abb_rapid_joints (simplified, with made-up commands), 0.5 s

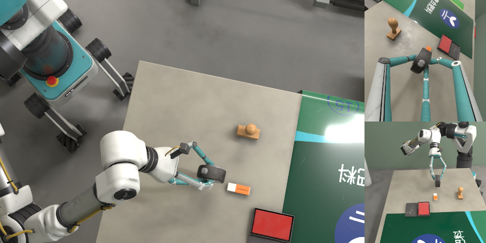R joints 99 24 -48 107 -124 89 -59, 733 77 91, 59 40 -70, 57 -82 0, 23, tips 0 -31 199, 7 8 196, -8 8 196. Torso joints 67. Camera 729 -25 1292, -12 13 -98, 69 72 1
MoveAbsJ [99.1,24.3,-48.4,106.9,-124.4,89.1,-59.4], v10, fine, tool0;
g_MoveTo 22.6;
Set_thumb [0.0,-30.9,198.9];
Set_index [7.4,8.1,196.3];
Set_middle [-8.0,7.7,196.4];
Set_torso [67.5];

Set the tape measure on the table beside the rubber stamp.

MoveAbsJ [100.4,15.7,-53.5,116.4,-128.1,95.6,-46.1], v300, fine, tool0;
g_MoveTo 7.8;
Set_thumb [0.0,-3.9,190.9];
Set_index [8.9,-10.9,192.9];
Set_middle [-7.7,-9.7,192.8];
